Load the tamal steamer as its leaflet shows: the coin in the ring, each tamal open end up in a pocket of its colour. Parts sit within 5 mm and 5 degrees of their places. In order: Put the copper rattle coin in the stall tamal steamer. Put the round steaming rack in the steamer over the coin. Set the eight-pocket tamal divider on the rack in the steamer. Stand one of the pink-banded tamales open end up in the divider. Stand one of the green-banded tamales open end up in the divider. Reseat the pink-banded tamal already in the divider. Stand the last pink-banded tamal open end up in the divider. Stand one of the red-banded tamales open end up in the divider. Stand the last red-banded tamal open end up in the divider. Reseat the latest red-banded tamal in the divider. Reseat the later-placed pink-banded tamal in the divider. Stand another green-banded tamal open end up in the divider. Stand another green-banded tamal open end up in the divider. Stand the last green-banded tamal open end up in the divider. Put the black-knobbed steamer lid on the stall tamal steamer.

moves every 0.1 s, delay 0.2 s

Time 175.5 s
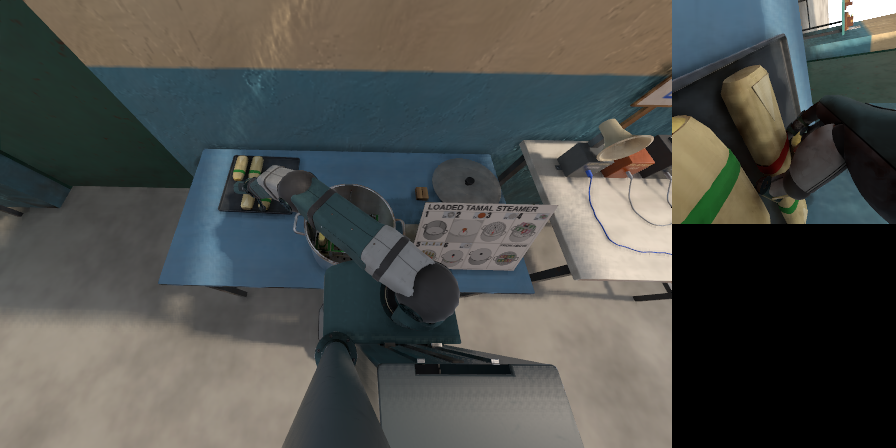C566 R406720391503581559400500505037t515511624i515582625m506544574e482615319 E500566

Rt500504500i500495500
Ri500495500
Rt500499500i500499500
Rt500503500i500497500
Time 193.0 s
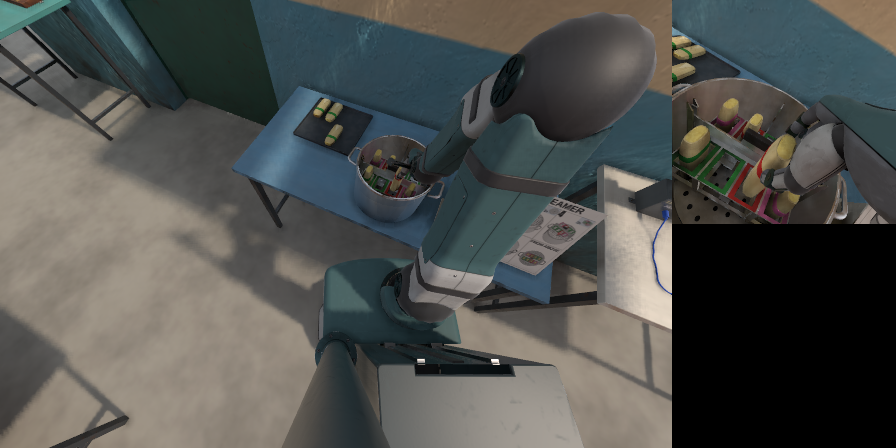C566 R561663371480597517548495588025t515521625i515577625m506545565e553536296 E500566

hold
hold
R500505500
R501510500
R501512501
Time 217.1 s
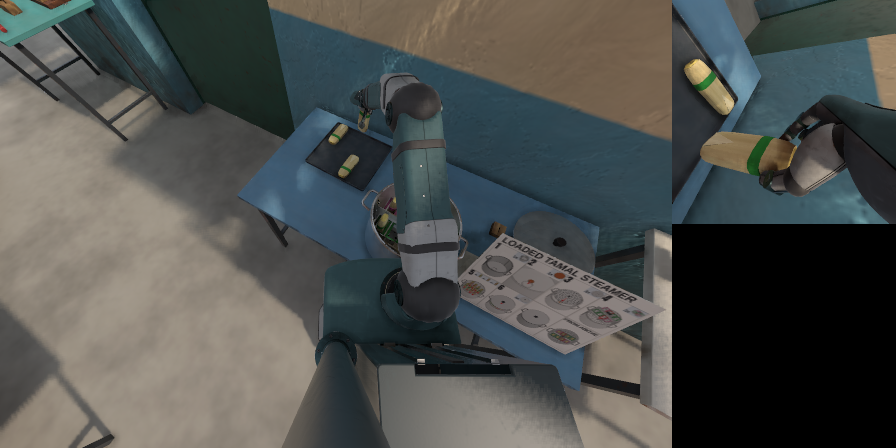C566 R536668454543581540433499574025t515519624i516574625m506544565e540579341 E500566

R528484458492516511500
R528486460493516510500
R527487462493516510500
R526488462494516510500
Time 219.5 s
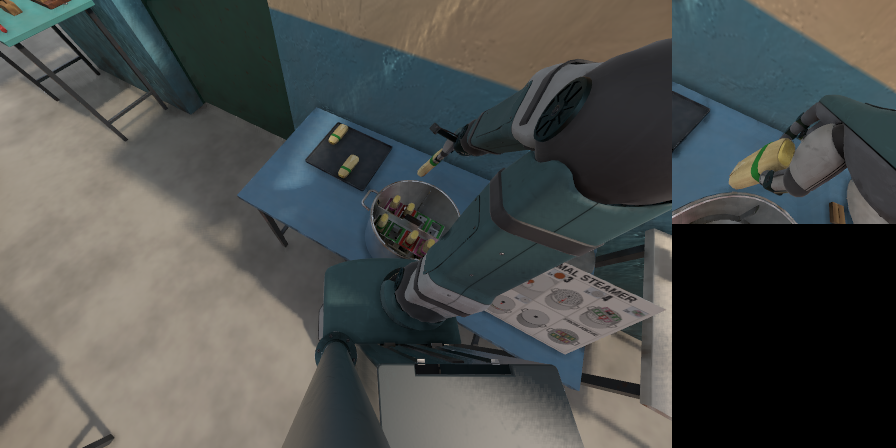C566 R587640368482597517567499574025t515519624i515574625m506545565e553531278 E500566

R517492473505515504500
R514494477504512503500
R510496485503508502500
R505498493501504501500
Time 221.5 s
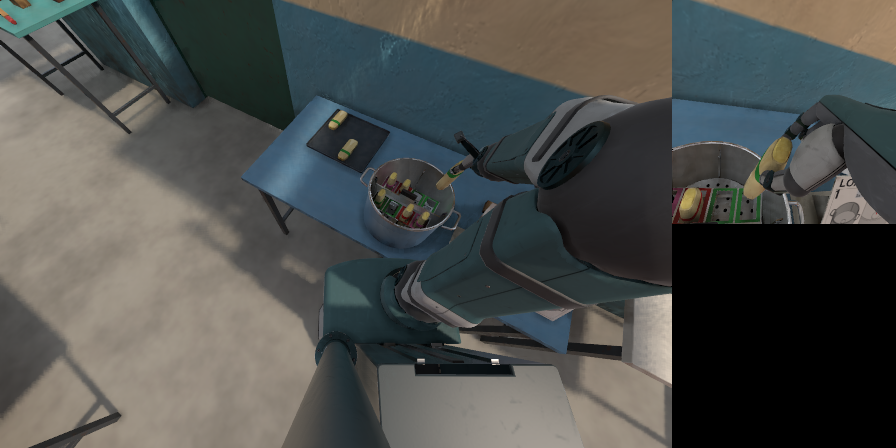C566 R596636354481593532586500552025t515519624i515573625m506545565e547530265 E500566

hold
R500508501497496498500 B500500500
R500518502494492496500
R500525502492489494500
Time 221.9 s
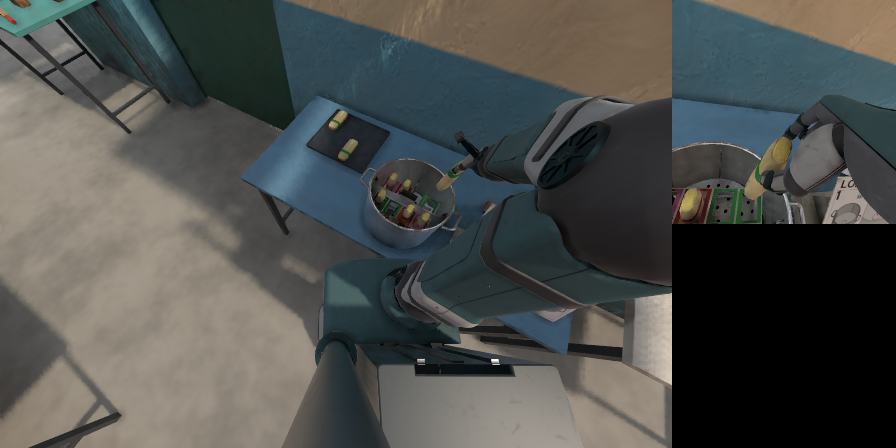C566 R596637354481593531585500552025t515519624i515573625m506545565e548530265 E500566

R500527502492487493500
R499527502492486493500
R499527501492486493500
R499527501493485492500
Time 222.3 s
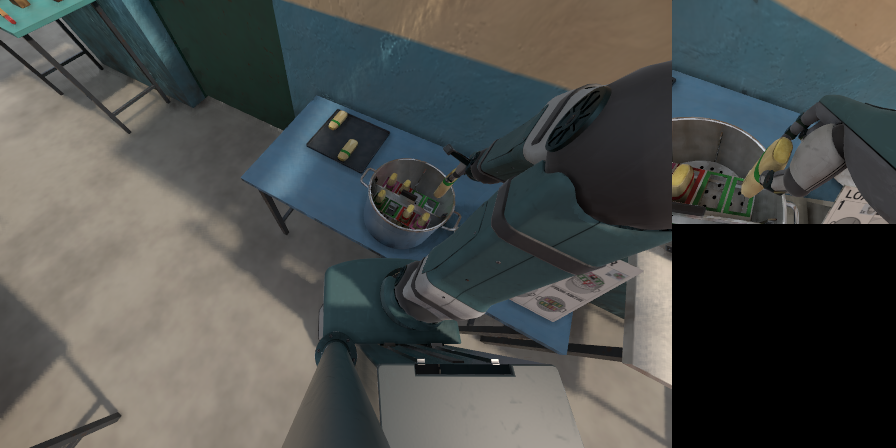C566 R596647355485597517575500566025t515519624i515573625m506545565e553530273 E500566

R499525501493486492500
R499520501495489494500
R499514501497492496500
R499507500498495497500
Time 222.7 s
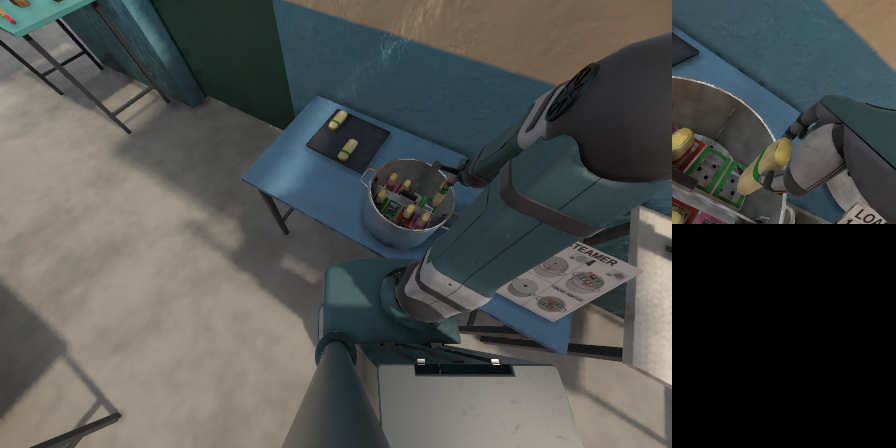C566 R596658354494600505560500580025t515519624i515573625m506545565e559533283 E500566

R500503500
hold
hold
hold
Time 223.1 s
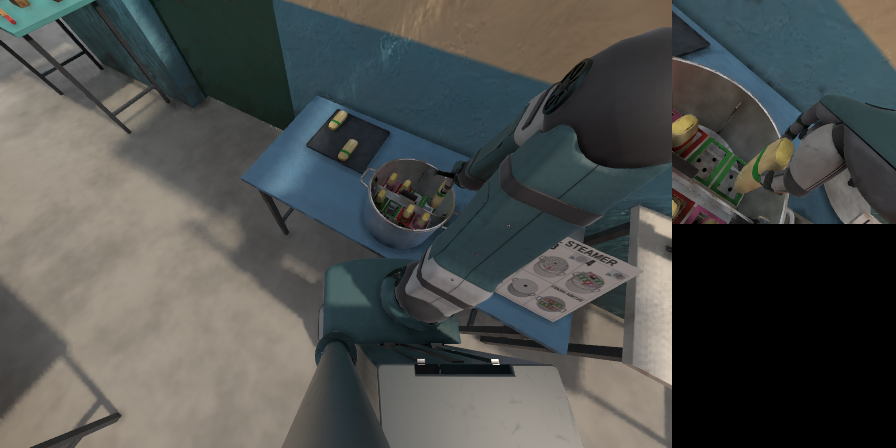C566 R596662354497600502555500583025t515519624i515573625m506545565e561534287 E500566

R498503501
R496508501500499500500
R496510502
R497511502500499500500
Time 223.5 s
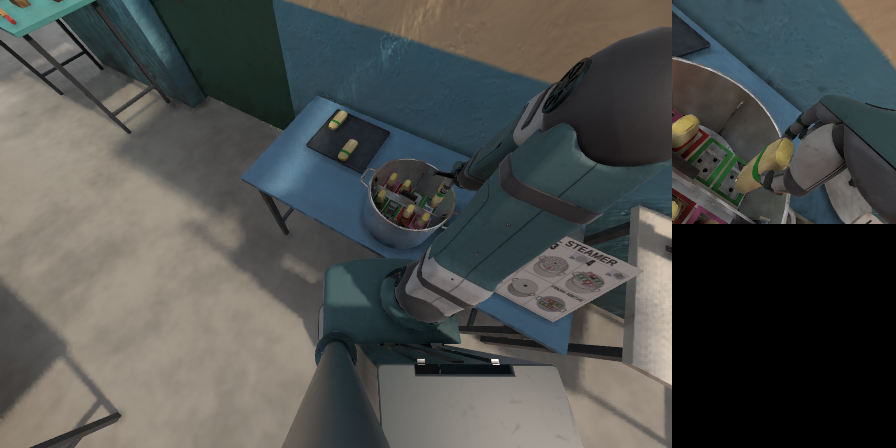C566 R595663355497600502555500583025t515519624i515573625m506545565e561534288 E500566

R498513501
R499517500
R500519500
R500520500
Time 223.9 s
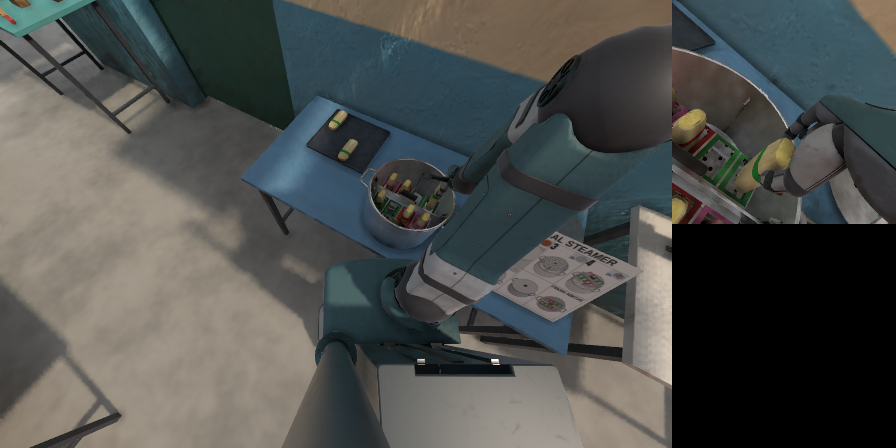C566 R594667355497600502554500584025t515519624i515573625m506545565e563536293 E500566

R500519499
R500519499
R501519499
R501518500
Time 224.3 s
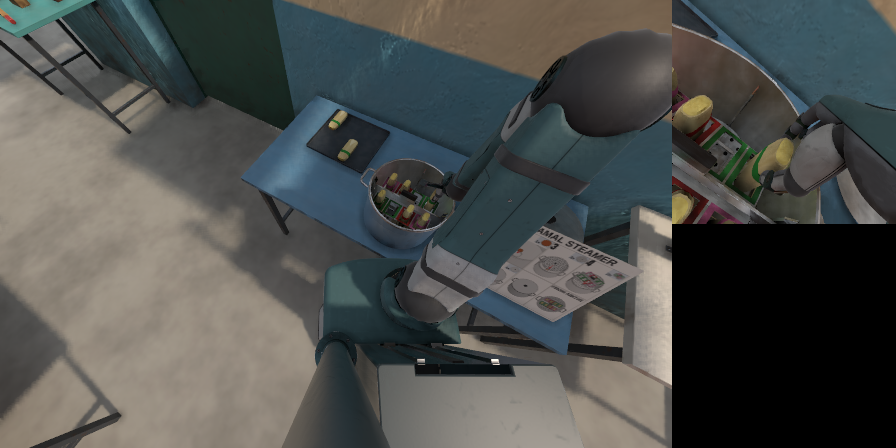C566 R594676355497600502554500584025t515519624i515573625m506545565e568541300 E500566

R500515500
R500511499
R500506499
hold
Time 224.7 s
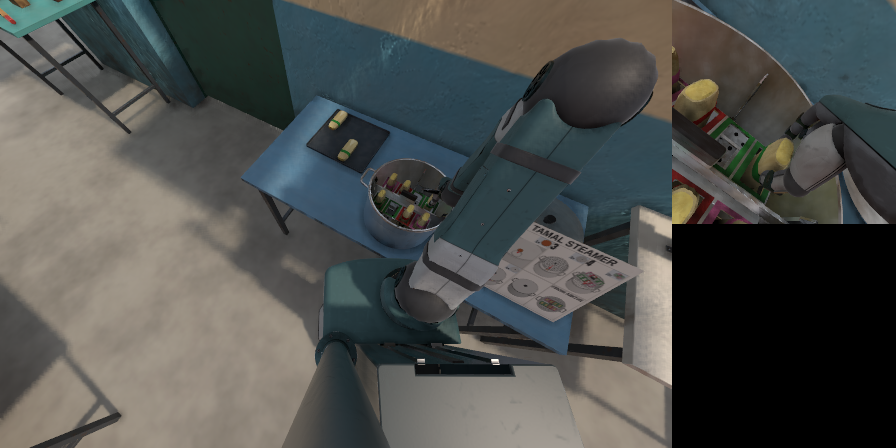C566 R594684355497600502554500584025t515519624i515573625m506545565e571546307 E500566

hold
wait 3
R501500500
hold
hold
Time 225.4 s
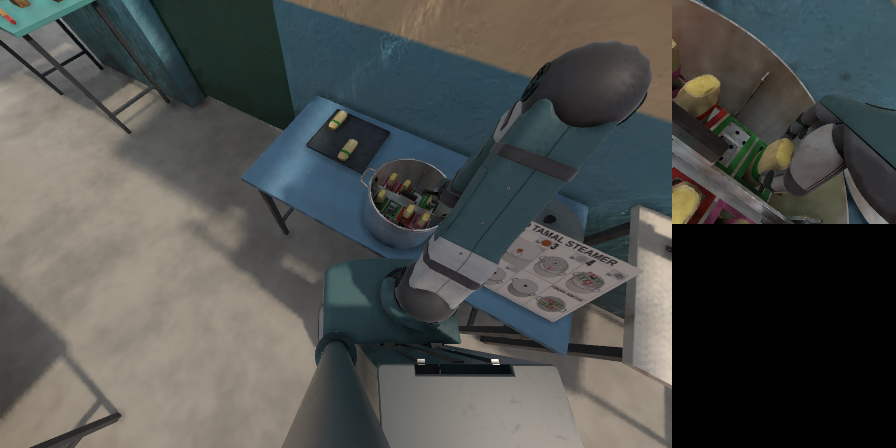C566 R594685355497600502554500584025t515519624i515573625m506545565e572547308 E500566

hold
R499500500t500503500i500497500
Rt500501500i500499500
Rt500498500i500502500
Rt500496500i500504500
R500499500t500496500
Rm500500501
Ri500502500m500499505
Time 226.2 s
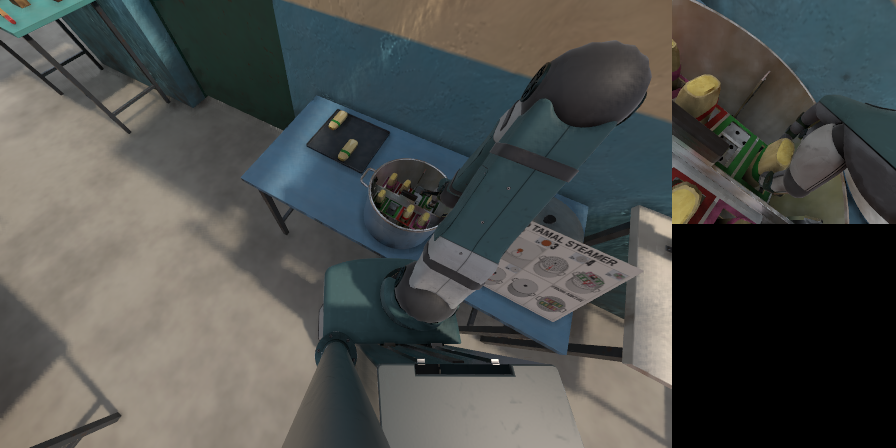C566 R594685355497600502554500584028t515517624i515576625m506545565e572547308 E500566

Rm500500506
Rm500500506
Ri500501500m500500504
Rm500499503
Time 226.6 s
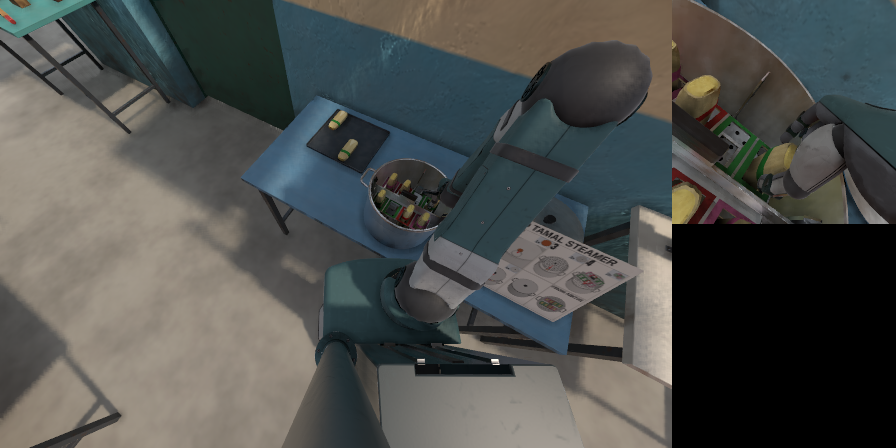C566 R594684355497600502554500584032t515514624i515579625m506544569e572547308 E500566

hold
Rm500500501
hold
R500494500t500497500i500503500
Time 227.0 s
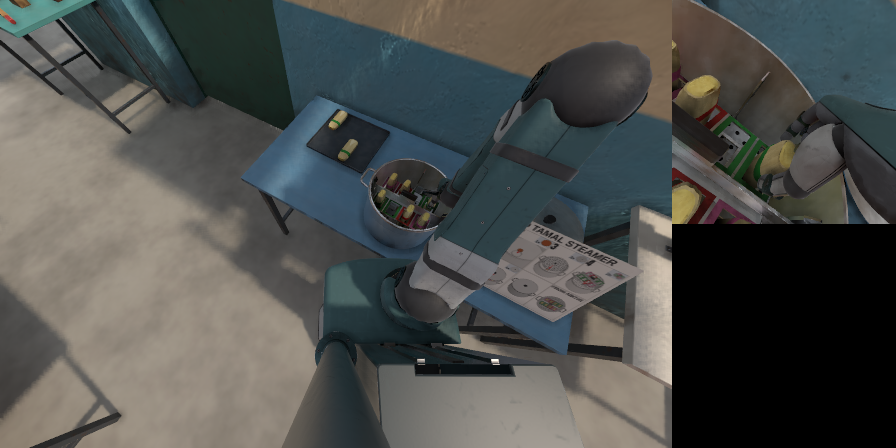C566 R594684355497600502554500584032t515514624i515579625m506543574e572547308 E500566

R499482499
R499471499
R499466501
R496469508499495498500
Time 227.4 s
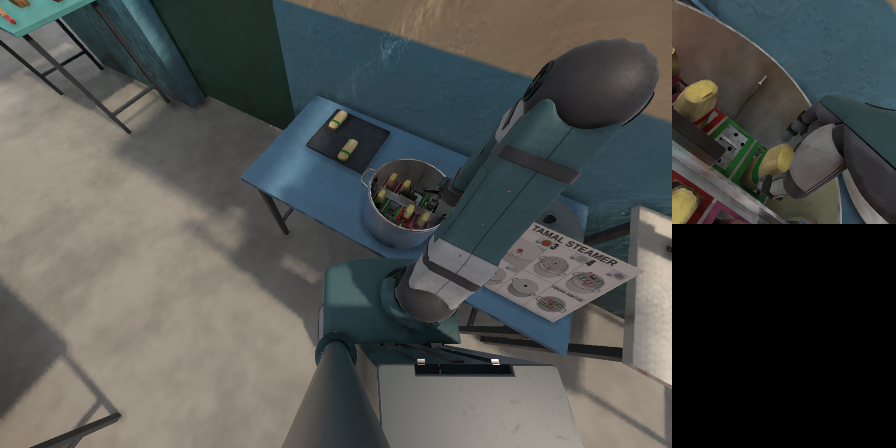C566 R594681355497600502554500584035t515512624i515582625m506544574e570544305 E500566

R491477520498489496500
R487484529497484494500
R485490532497483493500
R484494532497483493500
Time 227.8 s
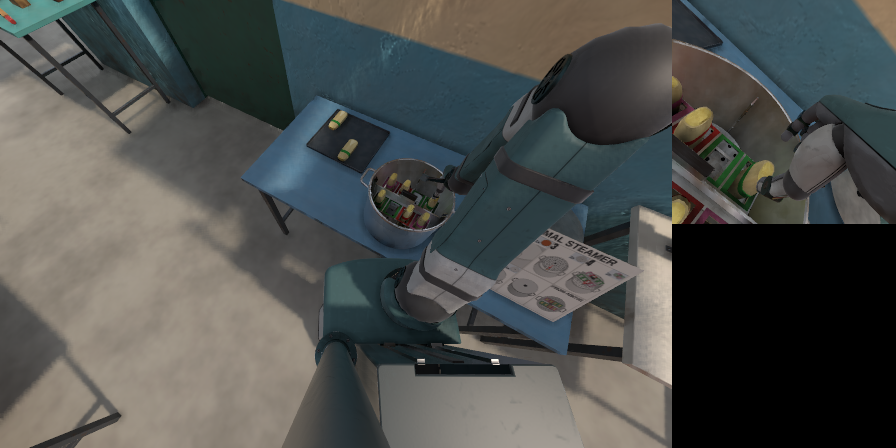C566 R593670357499600501550499587036t515512624i515582625m506544574e564538296 E500566

R484496532498483493500
R483497534499483492500
R483498534499483492500
R482498535499483492500
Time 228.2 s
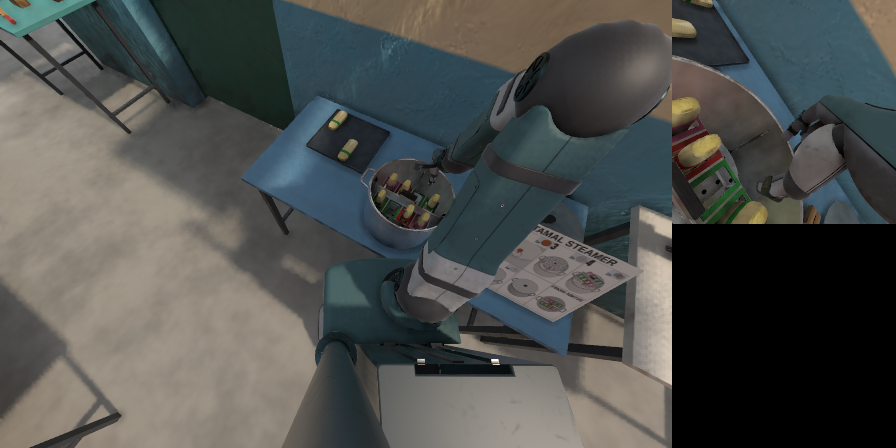C566 R588666372510599498524500597036t515512624i515582625m506544574e561539299 E500566

R482499535500483492500
R482499536501483491500
R481500537501483491500
R480500538502484491500
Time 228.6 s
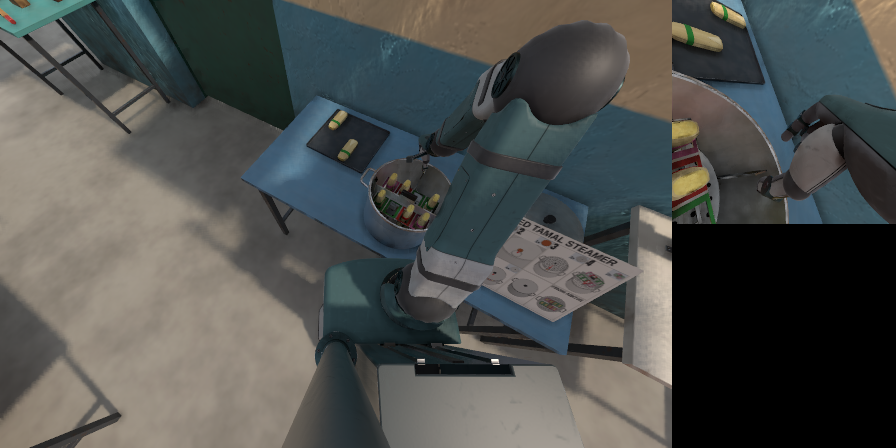C566 R581665386522597500499500600036t515512624i515582625m506544574e559542306 E500566

R480500540503484491500
R479500541503484490500
R478500542504484490500
R478501544505485490500
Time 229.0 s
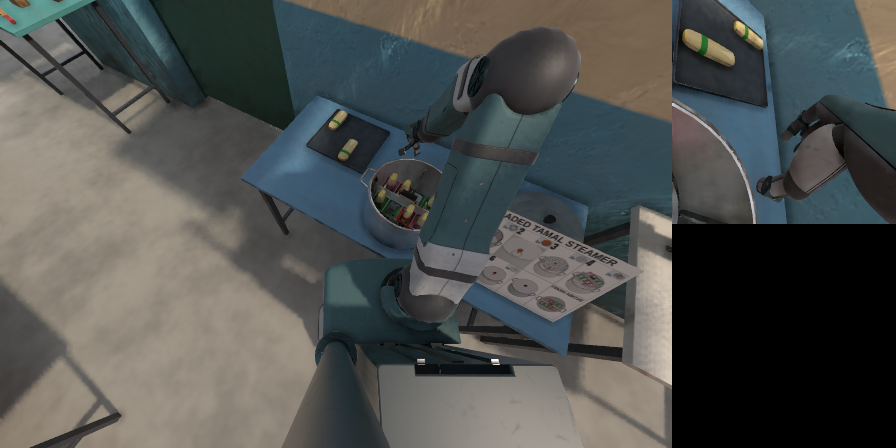C566 R575665402534594509476500597036t515512624i515582625m506544574e556547314 E500566

R478503546505485490500
R477507547506485490500
R477512548507486490500
R477520546507488491500
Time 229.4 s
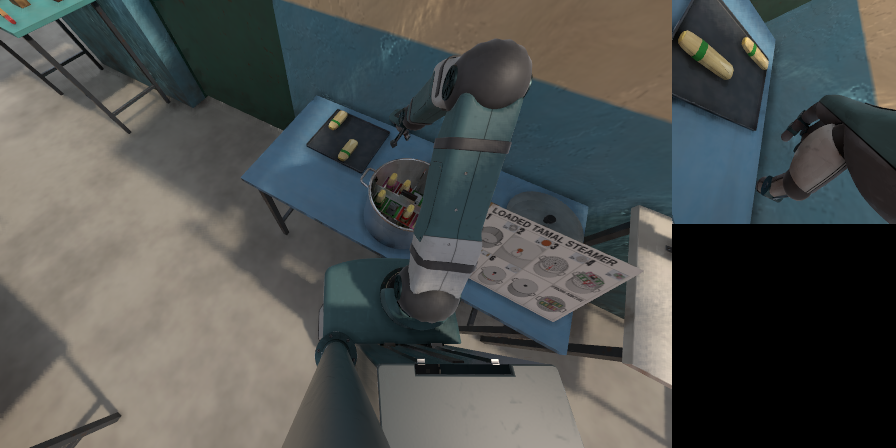C566 R566665421544587523454500589036t515512624i515582625m506544574e553555324 E500566

R479528543507489491500
R482536537507491492500
R485543531506493494500
R488549523505495496500
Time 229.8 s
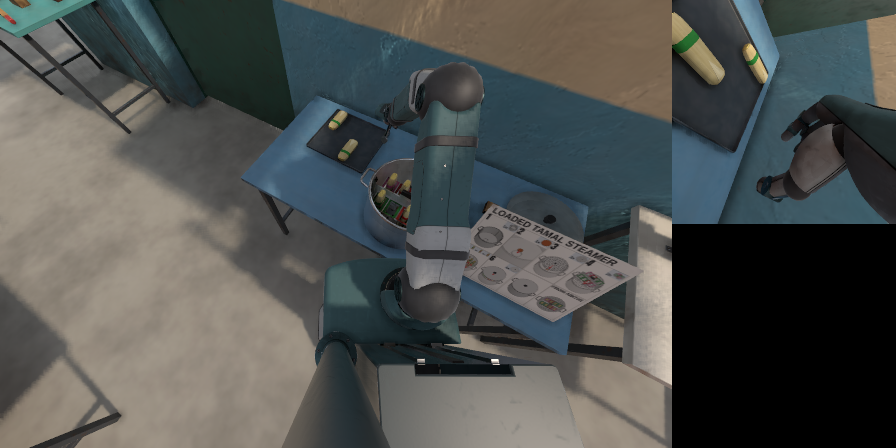C566 R559671439549579536440500580036t515512624i515582625m506544574e549569335 E500566

R491552515504497497500
R494548509503498498500
R497539504
R498526501
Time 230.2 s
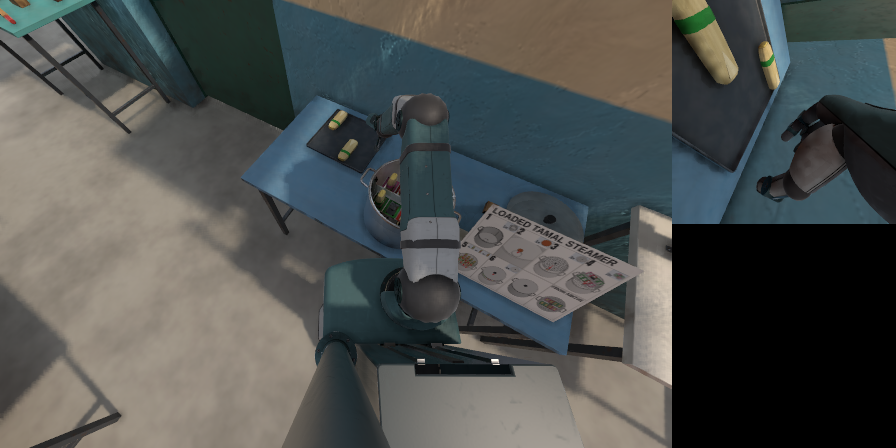C566 R554689451552572547433500574036t515512624i515582625m506544574e547589345 E500566

R499512499
hold
hold
hold
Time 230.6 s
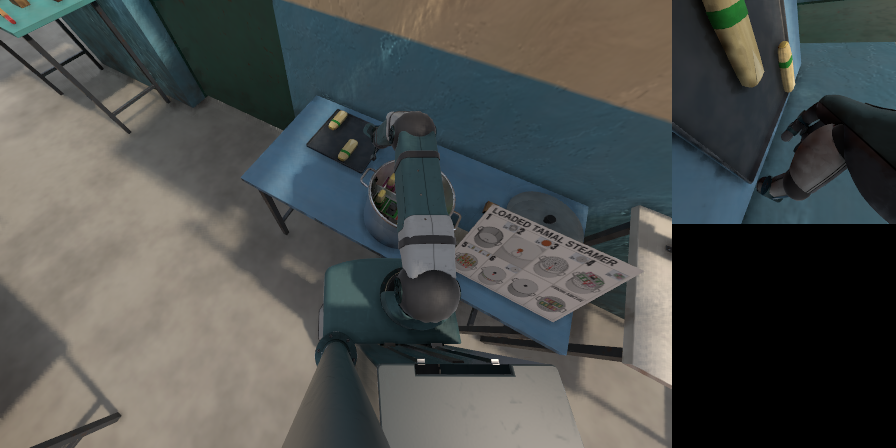C566 R553703453552570549432500573036t515512624i515582625m506544574e547600347 E500566

B504500504
B515500518
R499500501 B531501537
R498502503 B545502553
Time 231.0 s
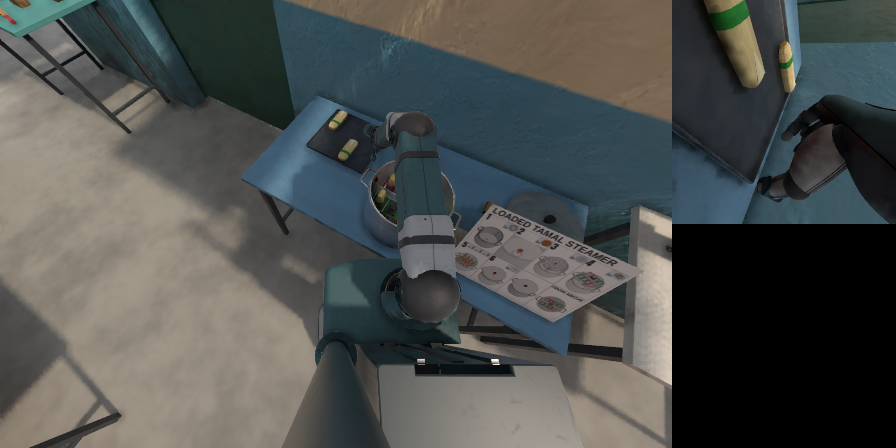C566 R553703453552570549432499573036t515512624i515582625m506544574e547600348 E500566

B552503561
R500501500500500500500 B552503562
B548503557
B537502543
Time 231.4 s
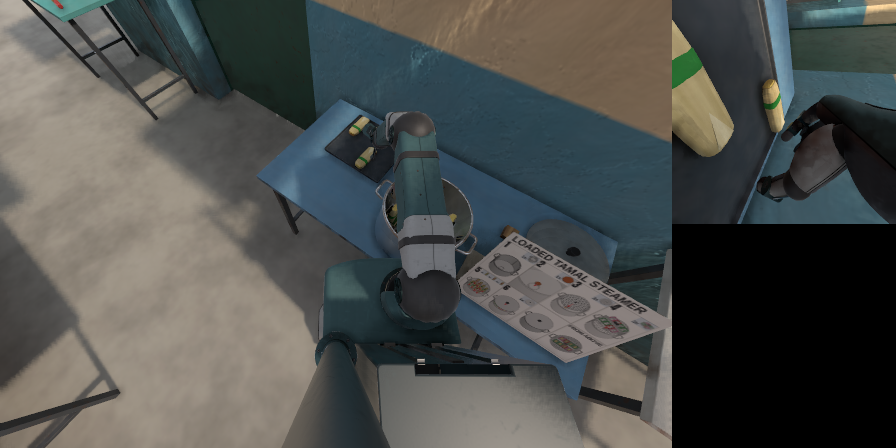C566 R552703453551571549432499573036t515512624i515582625m506544574e544600350 E500566

B521501524
R502498498500500500500
hold
hold
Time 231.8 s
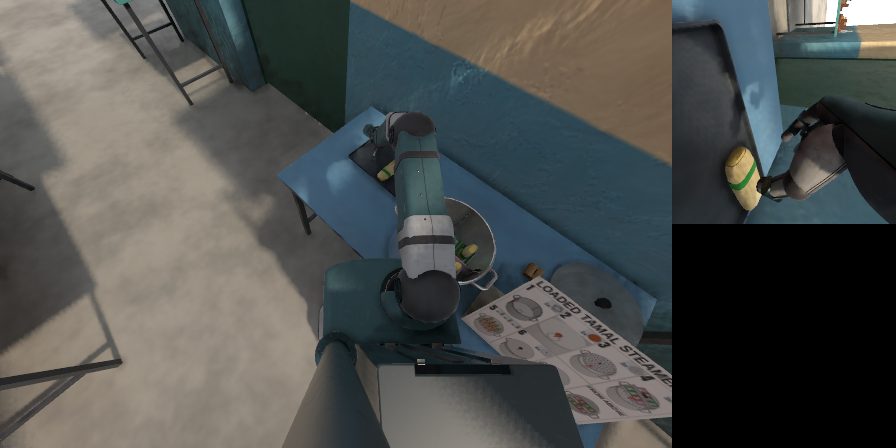C566 R552704452552571549432500573036t515512624i515582625m506544574e547600346 E500566

R499501501
hold
hold
E498500
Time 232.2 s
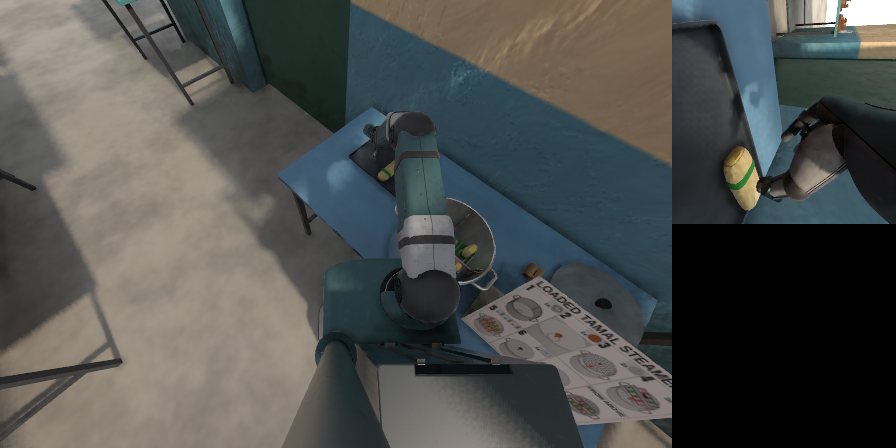C566 R553703453552571549432500573036t515512624i515582625m506544574e547600347 E500566

E482500
E452500
E418500
E393500
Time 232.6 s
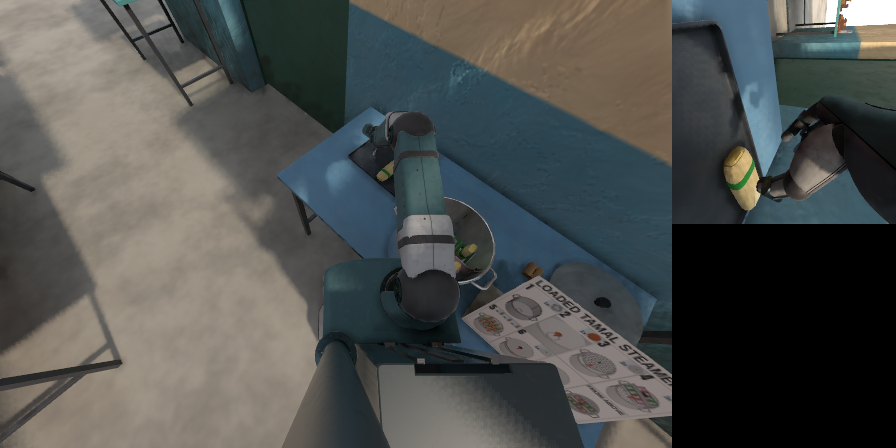C566 R549703454551570549431500572036t515512624i515582625m506544574e545600348 E499566

E386500
E400500
E432500
hold
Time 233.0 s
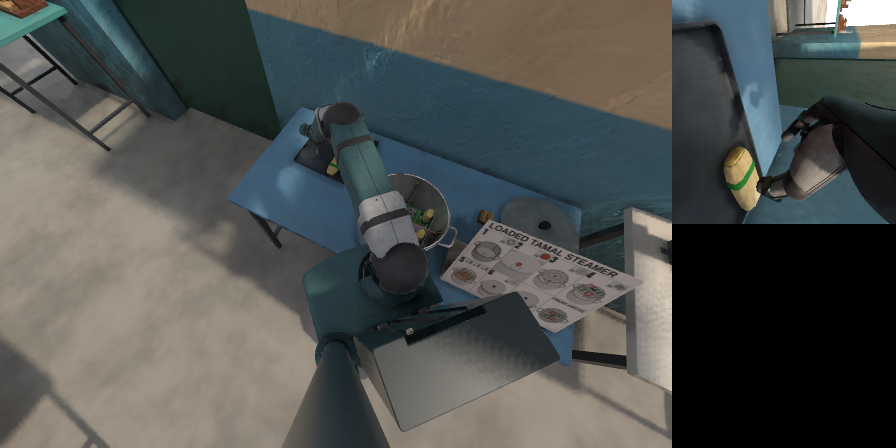C566 R464703455529570565409500541036t515512624i515582625m506544574e500600355 E478566

hold
hold
hold
hold
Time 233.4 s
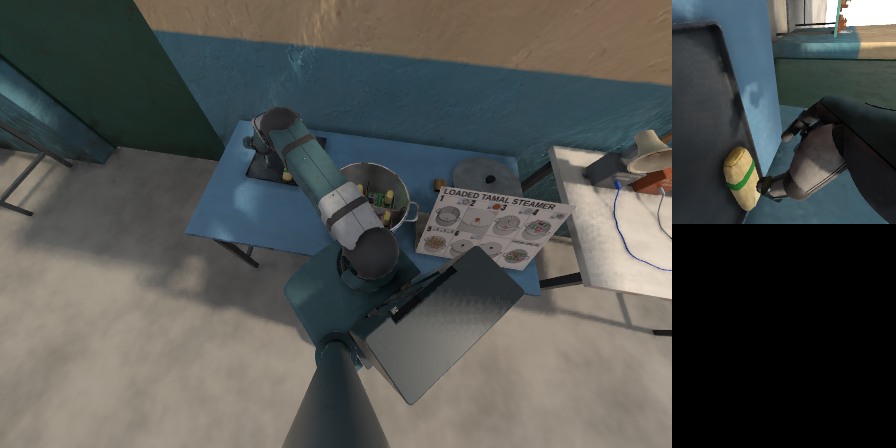C566 R415703440514570570402500520036t515512624i515582625m506544574e472600352 E464566

hold
R502511507500501500500
R503522514
R503526517500502500500
R503522515
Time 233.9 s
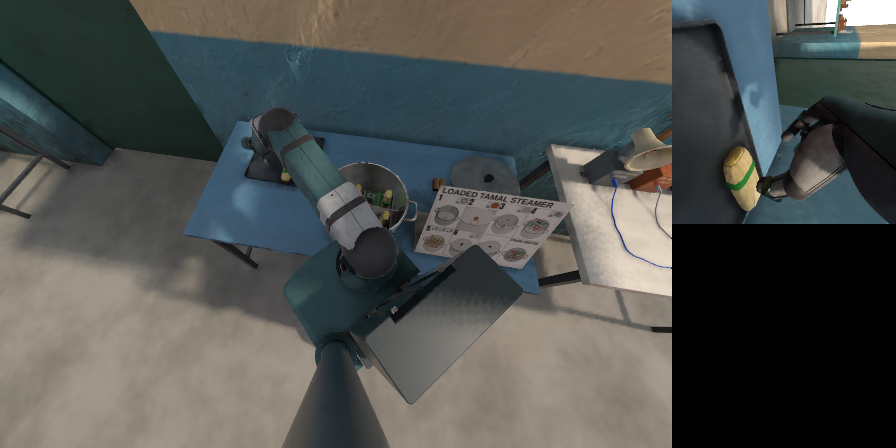C566 R413705441513570570402500519036t515512624i515582625m506544574e471601352 E464566

R503519513500501500500
R502517512500501500500
R502515511500501500500
R502513509500501500500
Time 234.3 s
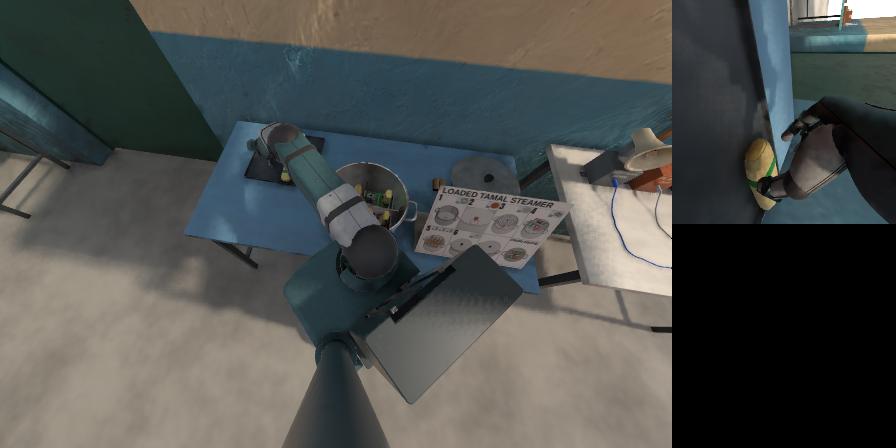C566 R415714447515571569402500522036t515512624i515582625m506544574e472615354 E464566

R501508505
hold
R500500500
hold
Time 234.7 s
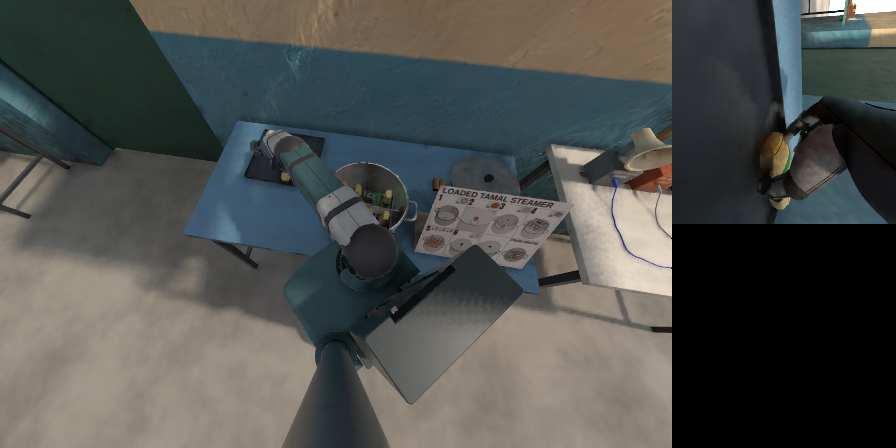C566 R416720451516571569403500523036t515512624i515582625m506544574e474624354 E464566

Rt500506500i500495500
hold
Ri500495500
Rt500504500i500495500
hold
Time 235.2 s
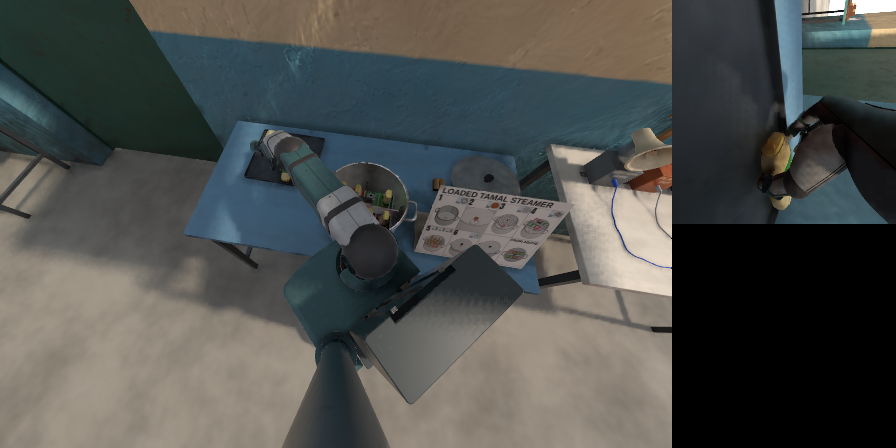C566 R416720451516571569403500523030t515516624i515579625m506544574e474624354 E464566

Rt500499500i500500501
Rt501503500i501497500m500500499
Rt501505499i501494499m500500497
hold
Rt500506499i500494499m500500497
Rm500500497
Rm500500497
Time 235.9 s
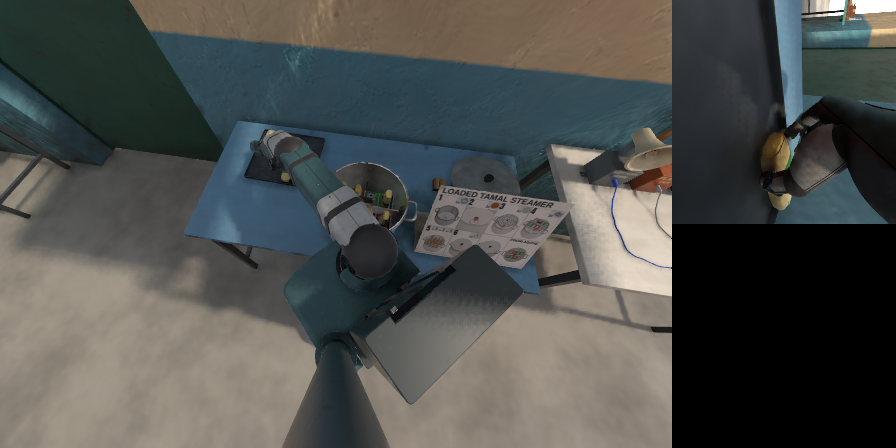C566 R416720451516571569403500523026t515518624i515575625m506544571e474624354 E464566

Rm500500497
R500497501
R501486504m500500497
R501473508500501500500
R502466512
R503465515500502500500
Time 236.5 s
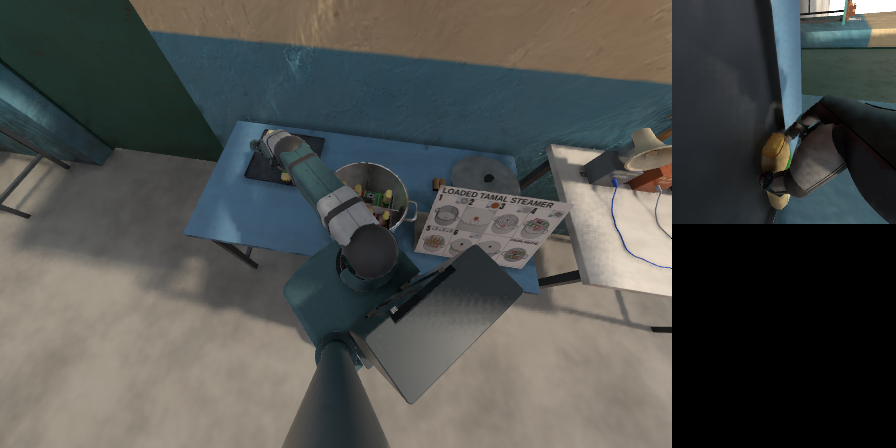C566 R416718451516571569403500523026t515518624i515574625m506544567e474622354 E464566

R505468520500502500500
R505470524500503500500
R505474527500503500500
R506476527500503500500
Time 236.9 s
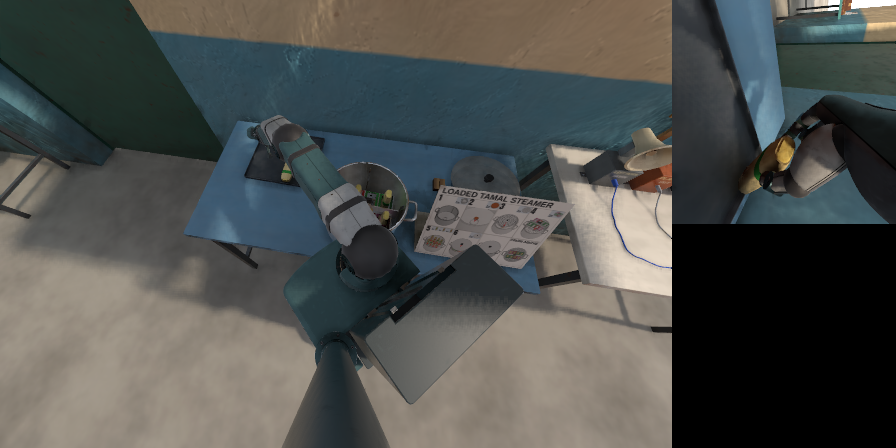C566 R417704458518571568403500525026t515518624i515574625m506544565e475614356 E464566

R509475517497504501500
R511471504494506503500
R514472491491508505500
R517476483487510506500
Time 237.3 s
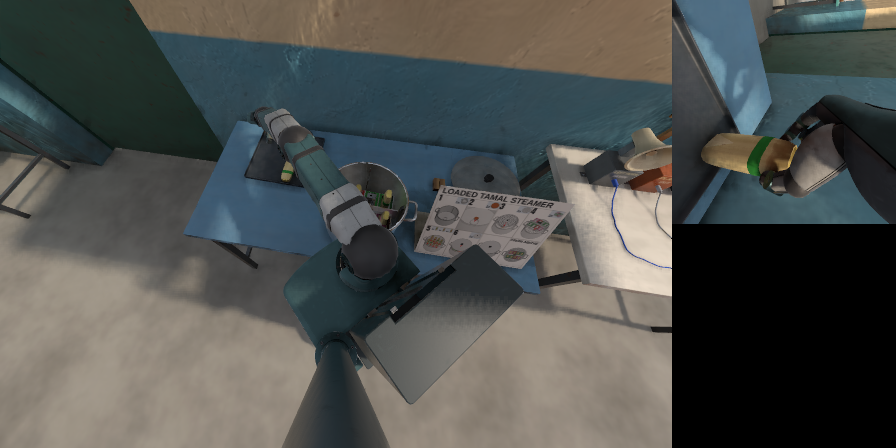C566 R419695467520571567404500529025t515519624i515574625m506544565e478617357 E464566

R519479481486512506500
R519480481486513507500
R518481482487514507500
R517481482487514508500
